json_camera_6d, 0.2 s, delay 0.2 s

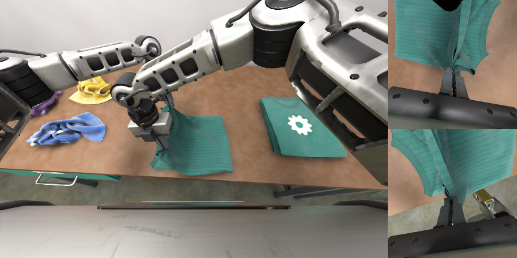R -100 53 435, 19 66 73, 98 -6 -19, 5. L -95 -98 529, 19 65 73, -98 6 20, 4. Base. Head 0 58. Camera 1338, 0 -53 -85
{"right": {"position": [-0.100, 0.053, 0.435], "rotation": [0.079, -0.752, 0.654, 0.979, -0.065, -0.192], "gripper": 0.005}, "left": {"position": [-0.095, -0.098, 0.529], "rotation": [-0.087, 0.754, -0.651, -0.979, 0.058, 0.198], "gripper": 0.004}, "base": [0.000, 0.000, 0.000], "head": [-0.001, 1.011]}

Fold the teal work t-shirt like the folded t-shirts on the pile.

{"right": {"position": [-0.121, 0.089, 0.494], "rotation": [0.085, -0.752, 0.653, 0.972, -0.083, -0.221], "gripper": 0.000}, "left": {"position": [-0.117, -0.062, 0.589], "rotation": [-0.092, 0.752, -0.653, -0.971, 0.076, 0.225], "gripper": 0.000}, "base": [0.000, 0.000, 0.000], "head": [-0.002, 1.010]}
